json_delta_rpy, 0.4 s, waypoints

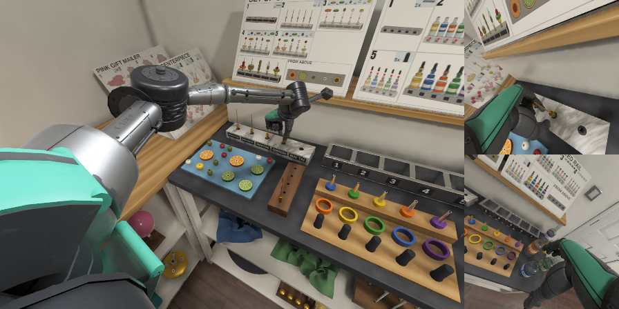R 442 -177 281, 0 0 -100, 100 0 0, 96, tips 15 -12 123, 21 106 124, 4 106 125, -13 107 122, -28 104 102. L 662 330 82, 7 -4 -100, -53 -85 -1, 8, tips 15 -30 124, 15 -64 125, 6 -43 73, -10 -41 65, -22 -39 59. Base. Head 41 35. Camera 125 57 515, 53 53 -66, 65 -76 -9

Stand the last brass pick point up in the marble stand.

{"right": {"position": {"x": -0.3, "y": 0.3, "z": 0.2}}, "left": {"position": {"x": -133.3, "y": -65.7, "z": 55.1}, "rotation": {"roll": -0.1, "pitch": 0.4, "yaw": -1.2}, "grip": 0.09, "thumb": {"thumb_x": -0.1, "thumb_y": 0.0, "thumb_z": -0.2}, "index": {"index_x": -0.2, "index_y": -0.3, "index_z": -0.1}, "middle": {"middle_x": -0.1, "middle_y": -0.3, "middle_z": 0.2}, "ring": {"ring_x": 0.0, "ring_y": 1.0, "ring_z": 1.0}, "little": {"little_x": 0.2, "little_y": 0.0, "little_z": 0.1}}, "base": {"forward": 0.0, "left": 0.1, "turn_left": 0.0}}
